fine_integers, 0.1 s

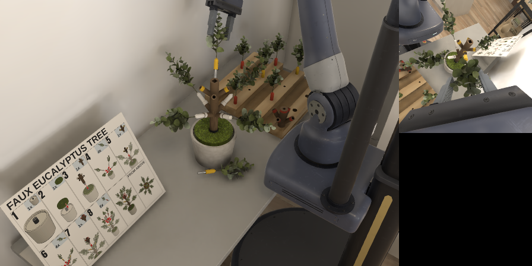R 474 -46 382, -24 64 -73, 38 75 54, 56. Base. Camera -218 965 1173, 43 -56 -71, -80 -60 -1
47404,-4562,38205,-4043,-25920,-9054,5631,0,0,0

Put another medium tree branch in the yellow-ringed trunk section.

47301,-4266,37953,-4042,-25920,-9053,4681,11,-10,3
